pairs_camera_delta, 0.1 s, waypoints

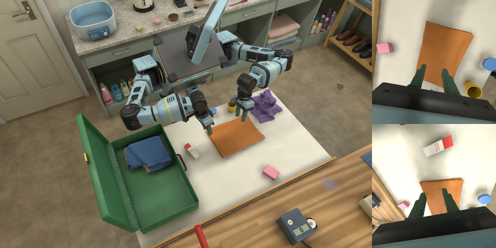R 110 30 1295, 27 65 72, -46 -57 68, 40. L 286 -38 1339, -1 77 63, -47 -56 68, 40. Base. Camera 1240, -3 -58 -81

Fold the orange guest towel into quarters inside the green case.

R: position x=+0 y=+2 z=-1 rotation rx=-0.1 ry=-0.7 rz=-1.0 | L: position x=-2 y=-2 z=+1 rotation rx=-0.1 ry=-0.7 rz=-1.0 | base forward=+0 left=+0 turn_left=+0.0
